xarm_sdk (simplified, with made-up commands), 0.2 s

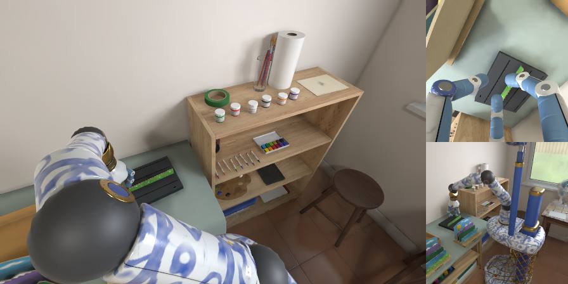R 460 255 191, 10 0 -99, 99 5 10, 29, tips 0 -23 146, 19 11 146, -20 11 146. Base. Camera 14 119 775, 65 -28 -71, -40 -92 0
arm.set_servo_cartesian([460.5, 255.0, 191.3, 174.2, 0.2, 93.1])
arm.set_gripper_position(173)
arm.move_thumb(0.0, -22.6, 146.4)
arm.move_index(19.0, 11.0, 146.5)
arm.move_middle(-19.7, 11.4, 146.1)
base.move(0.0, 0.0, 0.0)

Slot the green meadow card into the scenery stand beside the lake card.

arm.set_servo_cartesian([502.2, 240.5, 166.0, 173.6, 0.0, 94.6])
arm.move_thumb(0.0, -22.7, 146.4)
arm.move_index(19.2, 11.0, 146.4)
arm.move_middle(-19.8, 11.3, 146.0)
base.move(0.2, -0.2, 0.0)
